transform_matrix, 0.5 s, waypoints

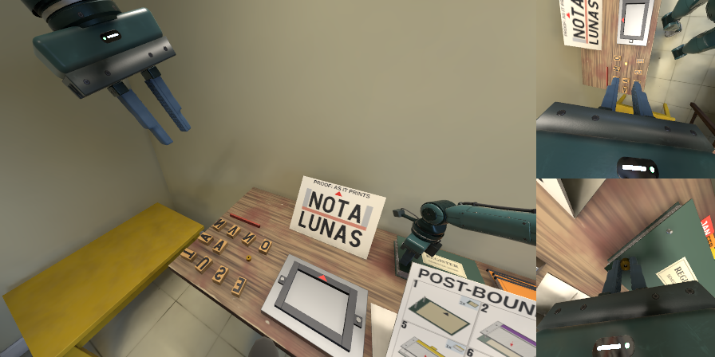R 465 -464 51, 0 1 -100, 54 -84 0, 16. L 379 133 513, 16 -33 -93, -75 57 -33, 24. Base. Camera 119 -2 592, 84 -2 -54, -2 -100 0
right matrix: 0.838 0.545 0.002 0.465 0.545 -0.838 0.007 -0.464 0.006 -0.005 -1.000 0.051; gripper: 0.016
left matrix: -0.637 -0.754 0.161 0.379 -0.756 0.568 -0.327 0.133 0.155 -0.330 -0.931 0.513; gripper: 0.024
base: 0.000 0.000 0.000

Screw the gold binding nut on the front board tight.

right matrix: 0.839 0.544 0.002 0.464 0.544 -0.839 0.008 -0.464 0.005 -0.006 -1.000 0.051; gripper: 0.031
left matrix: -0.636 -0.754 0.161 0.379 -0.756 0.568 -0.327 0.133 0.155 -0.330 -0.931 0.513
